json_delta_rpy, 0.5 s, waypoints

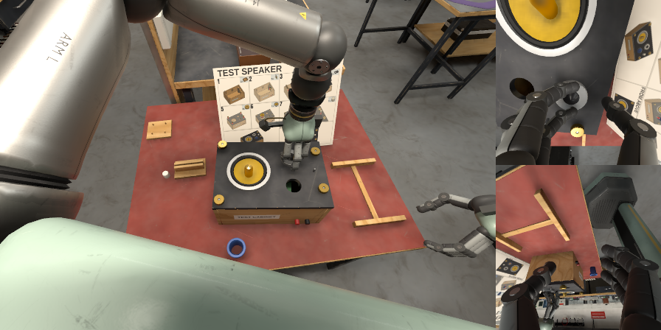R 362 -371 964, -6 57 -82, -99 -11 -1, 70, tips 0 -45 145, 23 44 147, 0 43 147, -23 43 147. L 502 -21 970, 0 0 -100, 96 28 0, 83, tips 0 46 145, 23 -8 145, 0 -54 147, -23 -7 145. Base. Camera 120 13 1472, 52 12 -85, 23 -97 0

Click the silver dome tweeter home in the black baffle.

{"right": {"position": {"x": 0.5, "y": -0.2, "z": -0.2}, "thumb": {"thumb_x": 0.0, "thumb_y": 0.0, "thumb_z": 0.5}, "index": {"index_x": 0.0, "index_y": -0.3, "index_z": 0.0}, "middle": {"middle_x": 0.0, "middle_y": 0.1, "middle_z": 0.0}, "ring": {"ring_x": 0.0, "ring_y": 0.5, "ring_z": 0.0}}, "left": {"position": {"x": 0.5, "y": 1.0, "z": -6.7}, "rotation": {"roll": 0.3, "pitch": 0.0, "yaw": 0.1}, "thumb": {"thumb_x": 0.0, "thumb_y": 0.7, "thumb_z": 0.2}, "index": {"index_x": 0.0, "index_y": -0.8, "index_z": 3.0}, "middle": {"middle_x": 0.0, "middle_y": -0.2, "middle_z": -0.2}, "ring": {"ring_x": 0.0, "ring_y": -3.1, "ring_z": 2.3}}, "base": {"forward": 0.0, "left": -0.1, "turn_left": 0.0}}
